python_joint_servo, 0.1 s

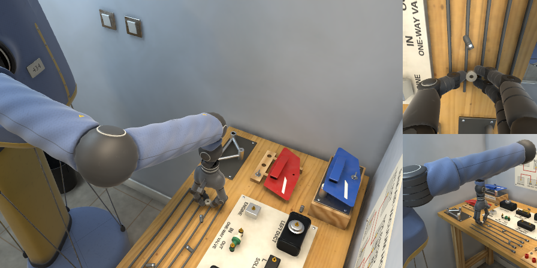R joints 96 34 -120 103 -63 0 0, 738 -185 25, 0 1 -100, -92 38 1, 14, tips 0 -19 176, 15 18 178, -15 18 178. Torso joints 819. Base. Camera 793 -991 1067, -8 74 -66, 99 11 0
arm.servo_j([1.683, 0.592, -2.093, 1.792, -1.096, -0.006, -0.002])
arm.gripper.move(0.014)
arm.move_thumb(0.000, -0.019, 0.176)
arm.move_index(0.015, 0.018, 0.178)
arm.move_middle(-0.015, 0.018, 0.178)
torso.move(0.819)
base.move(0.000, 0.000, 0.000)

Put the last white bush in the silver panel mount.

arm.servo_j([1.685, 0.592, -2.092, 1.793, -1.098, -0.005, -0.001])
arm.gripper.move(0.000)
arm.move_thumb(0.000, -0.010, 0.173)
arm.move_index(0.015, 0.011, 0.176)
arm.move_middle(-0.015, 0.012, 0.176)
